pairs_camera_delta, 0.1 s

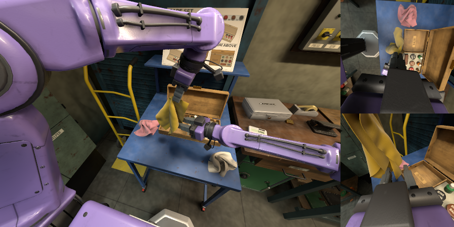R 49 41 530, -79 -20 58, 57 -57 59, 35. L 26 -58 423, -24 63 74, 39 -64 67, 2. Base. Camera 1412, 0 -72 -69

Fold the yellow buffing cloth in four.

R: position x=+0 y=+0 z=+0 grip=-35 | L: position x=+0 y=+0 z=+0 grip=+2 | base forward=+0 left=+0 turn_left=+0.0
